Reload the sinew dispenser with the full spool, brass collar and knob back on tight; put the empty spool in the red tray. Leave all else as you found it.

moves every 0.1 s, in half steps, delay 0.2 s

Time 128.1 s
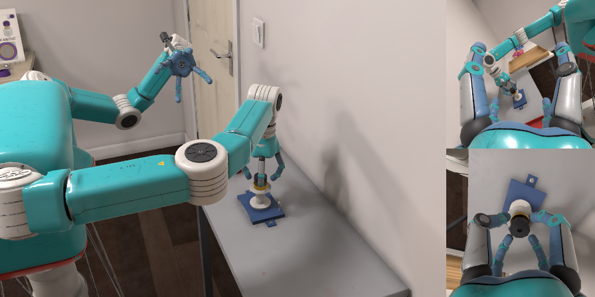C531 R520651470500600500594500467046t500469623i530500623m500529623r471500623e486605406 L469601520516507402406471483126t500573623i573500623m500427623r427500623e410650568

R498498499497618503500
R498496499497616501500
R498496499497616501500
R498496499497616501500
R498498499497616501500
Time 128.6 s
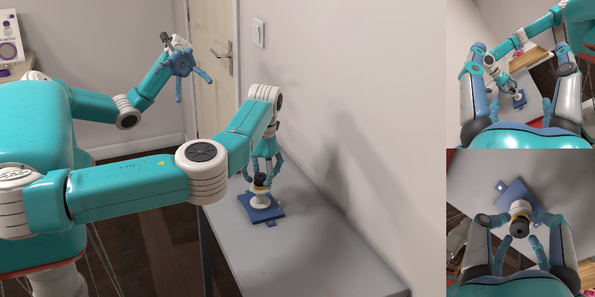C531 R520651470500600500521500402046t500470623i530500623m500529623r470500623e486605406 L469601520516507402406471483126t500573623i573500623m500427623r427500623e410650568

R498498499497618501500
R498496499497618501500e501508503
R498496499497618503500
R496498498497618503500
R498498499497618501500
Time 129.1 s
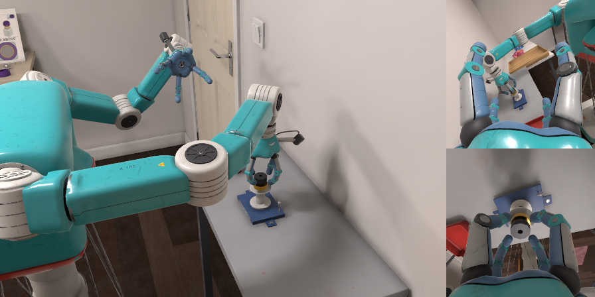C531 R520651470500600500415500447046t500470623i530500623m500529623r470500623e486606406 L469601520516507402406471483126t500573623i573500623m500427623r427500623e410650568

R498498499497616501500
R498496499497618503500
R498496499497618503500
R497496501497618501500
R498498499497616501500
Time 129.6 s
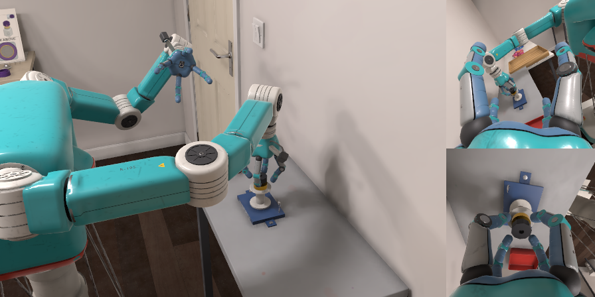C531 R520651470500600500416500553046t500470623i530500623m500529623r470500623e486606406 L469601520516507402406471483126t500573623i573500623m500427623r427500623e410650568

R498498499497616503500
R498496499497618503500
R498496499497608501500e501506503
R498496499498566499500
R498498499500524500500
